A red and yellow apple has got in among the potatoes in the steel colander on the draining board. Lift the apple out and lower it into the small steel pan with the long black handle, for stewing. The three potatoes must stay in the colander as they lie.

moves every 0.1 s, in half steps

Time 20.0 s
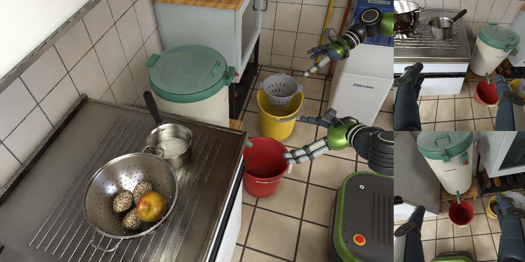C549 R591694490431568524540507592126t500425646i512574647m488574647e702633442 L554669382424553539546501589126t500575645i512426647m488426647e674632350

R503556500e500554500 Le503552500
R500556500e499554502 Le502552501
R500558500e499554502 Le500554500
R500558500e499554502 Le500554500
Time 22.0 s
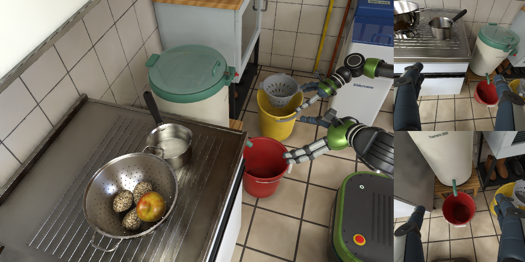C549 R591739490431569524540507592126t500425646i512574647m488574647e702678443 L554669382424553539546501589126t500575645i512426647m488426647e665678349

R500544500e501554498 L501500498e469558499
R500540500e501548498 Le469552499
R500536500e501542498 Le472546499
R503534500e501536498 Le474540499
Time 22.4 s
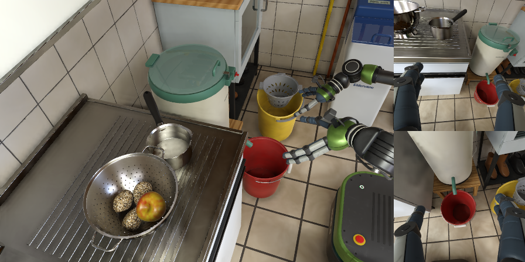C549 R591746490431568524540507592126t500425646i512574647m488574647e702686442 L554669382424553539546501589126t500575645i512426647m488426647e660687349

R503532500e500534500 L503500500e477536499
R503530500e500530500 Le480532498
R500526500e500526500 Le480528498
R500522500e500522500 Le483524498
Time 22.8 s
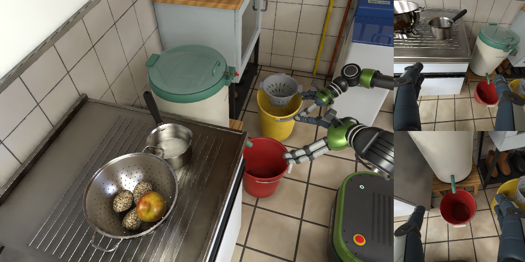C549 R591751490431568524540507592126t500425646i512574647m488574647e702692442 L554669382424553539546501589126t500575645i512426647m488426647e656693349

R500518500e500518500
R501514498e500516500
R501510498e500512500
R503508500
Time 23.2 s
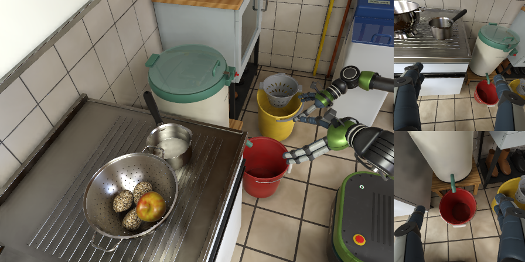C549 R591754490431568524540507592126t500425646i512574647m488574647e702695442 L554669382424553539546501589126t500575645i512426647m488426647e653696349

hold
hold
hold
hold
L491494495498498499500t500492500i500508500m500508500
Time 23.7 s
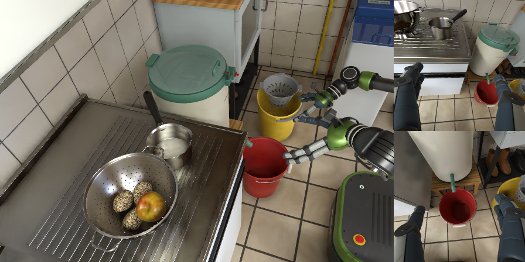C549 R591755490431569524540507592126t500425646i512574647m488574647e702695442 L554669382424553539546501589126t500575645i512426647m488426647e653696349

L478486492497496497500t500488500i500512500m500512500
L454474483492490493500t500488500i500512500m500512500
L430462473491486489500t500489500i500511500m500511500
L407454464488482487500t500489500i500511500m500511500
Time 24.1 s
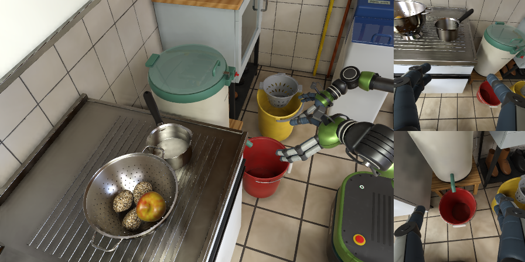C549 R591755490431568524540507592126t500425646i512574647m488574647e702695442 L547666380425556534542502591105t500562646i512440647m488440647e642696348

L392450459486480485500t500495500i500501500m500501500
L384452457485478484500t500493501i500505501m500505501
L379454456483476483500t500498500i500502500m500502500
L378460454483476483500t500497499
